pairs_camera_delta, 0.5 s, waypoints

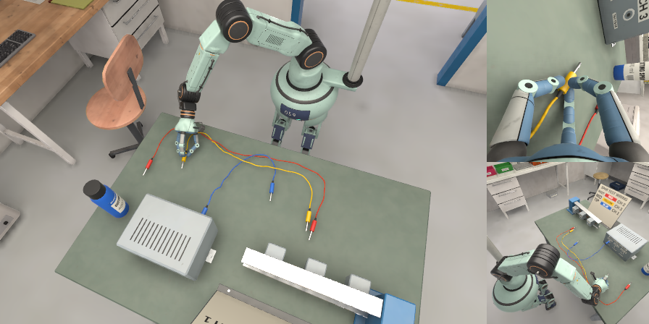R -246 -34 1175, -10 99 13, -92 -4 -40, 10, tips 0 -14 145, 8 5 144, -12 10 147. Base. Camera 1005, -7 -49 -87

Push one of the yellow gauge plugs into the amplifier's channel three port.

position x=+0 y=+7 z=-48 rotation rx=+0.8 ry=+1.2 rz=+2.1 grip=-10 thumb thumb_x=+0 thumb_y=+1 thumb_z=+0 index index_x=+0 index_y=+0 index_z=+1 middle middle_x=+4 middle_y=-7 middle_z=-2 | base forward=+0 left=+0 turn_left=+0.0
